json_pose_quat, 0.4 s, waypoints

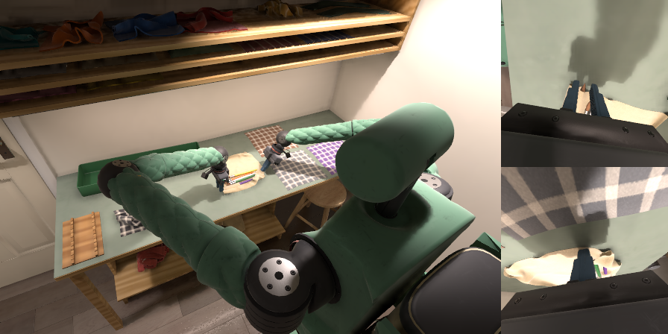R 803 -251 17, 5 53 -85, -100 9 0, 0. L 779 29 38, 0 1 -100, 100 -3 0, 21. Base. Camera -77 426 1045, 61 -41 -68, -52 -85 4
{"right": {"position": [0.803, -0.251, 0.017], "rotation": [0.204, -0.647, 0.711, 0.187], "gripper": 0.000}, "left": {"position": [0.779, 0.029, 0.038], "rotation": [0.004, -0.717, -0.697, -0.002], "gripper": 0.021}, "base": [0.000, 0.000, 0.000]}

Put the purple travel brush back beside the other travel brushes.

{"right": {"position": [0.803, -0.251, 0.015], "rotation": [0.203, -0.647, 0.711, 0.185]}, "left": {"position": [0.781, 0.033, 0.021], "gripper": 0.018}}
